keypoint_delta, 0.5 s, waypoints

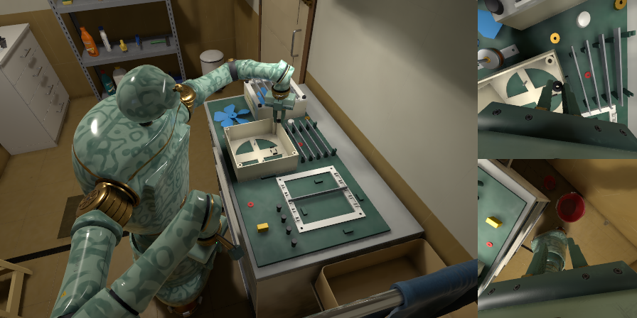R -92 666 287, 0 100 -1, -42 -1 -91, 38. L 137 706 879, 2 100 0, 95 -2 -32, 18. Base. Camera 1659, -3 73 68, 100 4 0

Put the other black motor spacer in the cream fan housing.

R500500500500500500500500500 L403560471486500492504499508 B500500500
